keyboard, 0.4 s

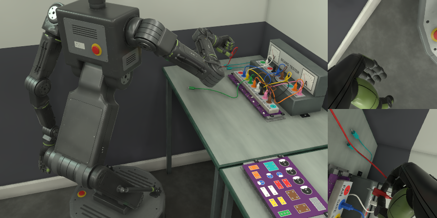R 348 730 1590, 79 55 -25, 30 2 96, 2, tips 18 34 106, 18 57 108, 6 45 62, -10 43 55, -22 42 50. L -608 1230 1278, -7 65 -75, 31 -71 -64, 36, tips 15 -21 124, 21 -72 126, 4 -73 125, -12 -73 122, -27 -75 109. Base. Camera 1668, 0 55 83, 100 1 0

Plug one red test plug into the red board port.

R> d48 f24 s10 k3 l11 x2 little 0 0 1
